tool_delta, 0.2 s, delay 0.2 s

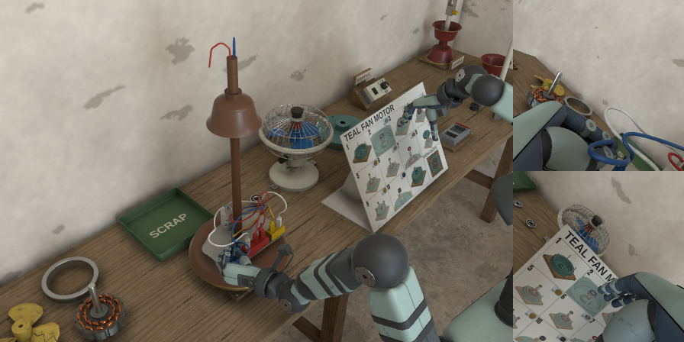R 415 747 1133, 0 100 0, -60 0 80, 81, tips 13 -10 103, 18 89 104, 3 90 105, -11 90 102. L -66 897 852, -28 14 95, 96 1 28, 0, tips 14 -35 104, 20 -40 105, 5 -48 106, -8 -36 49. Camera 1060, 0 61 79, 100 0 0

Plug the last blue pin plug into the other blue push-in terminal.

R501501501500500500500 L492500500500498499500t500486494i497507497m500510495r500500499
